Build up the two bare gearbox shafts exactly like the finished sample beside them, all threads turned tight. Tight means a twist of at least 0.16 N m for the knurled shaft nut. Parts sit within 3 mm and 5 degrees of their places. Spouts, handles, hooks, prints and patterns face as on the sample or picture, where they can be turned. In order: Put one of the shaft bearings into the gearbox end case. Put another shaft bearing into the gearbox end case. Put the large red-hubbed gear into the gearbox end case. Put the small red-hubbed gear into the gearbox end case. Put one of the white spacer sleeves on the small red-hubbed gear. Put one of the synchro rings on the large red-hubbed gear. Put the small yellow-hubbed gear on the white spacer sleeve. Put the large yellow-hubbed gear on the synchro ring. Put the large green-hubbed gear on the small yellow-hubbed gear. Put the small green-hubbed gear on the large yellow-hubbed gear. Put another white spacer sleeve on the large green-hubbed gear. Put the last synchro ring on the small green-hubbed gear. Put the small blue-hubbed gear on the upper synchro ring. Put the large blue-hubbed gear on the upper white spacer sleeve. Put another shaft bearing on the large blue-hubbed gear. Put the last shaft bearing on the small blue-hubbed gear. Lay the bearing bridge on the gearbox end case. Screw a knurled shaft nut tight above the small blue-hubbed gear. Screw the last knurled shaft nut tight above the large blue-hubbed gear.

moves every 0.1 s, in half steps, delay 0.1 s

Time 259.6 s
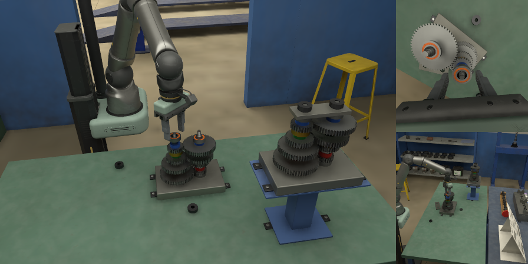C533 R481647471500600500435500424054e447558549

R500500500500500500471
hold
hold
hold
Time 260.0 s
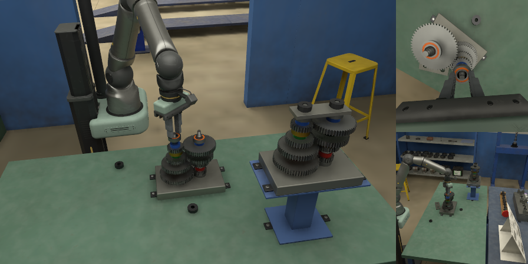C533 R481647471500600500435500424025e447558549

hold
R500508500
R500518500
R500522500
R500526500
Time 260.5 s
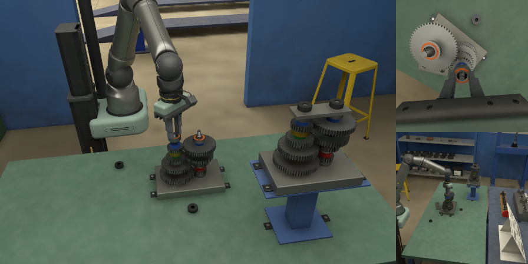C533 R481649471501600499435500424025e448558549

R500534500
R500540500
R500542500
R500542500
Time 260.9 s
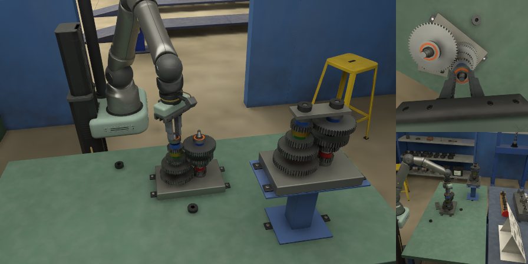C533 R481651471501600499435500424025e448558548

R500540500
R500538500
R500538500
hold
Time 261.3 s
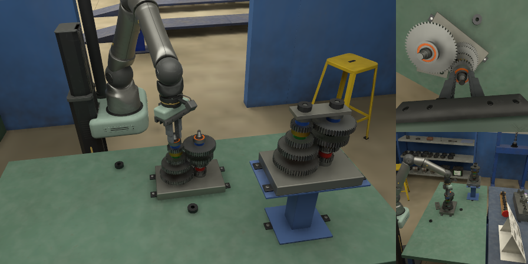C533 R481652471501600499435500424025e449559548

R500526500
R500512500
R500502500
R500494500
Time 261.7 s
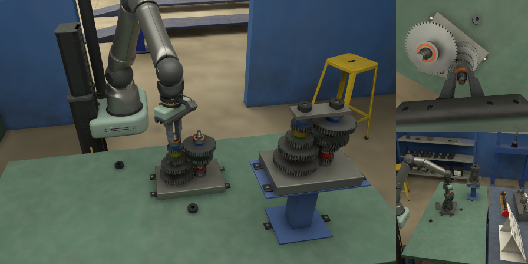C533 R481652471500600500435500424025e449559548

R500492500
hold
hold
hold
R490490512500500500538
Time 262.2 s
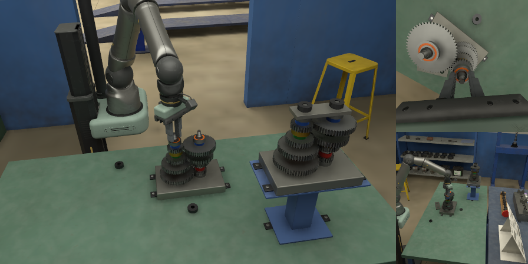C533 R481651471500600500435500424025e448558548

R480480527500496500500
R477482550500486500500
R480494566500476500500
R489510575500470500500
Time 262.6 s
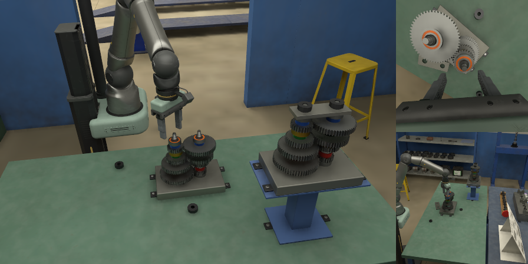C533 R477648479500600500441500419063e441553556

R501526573500466502500
R512536567500466502500
R516540562500466500500
R517542556502464500500
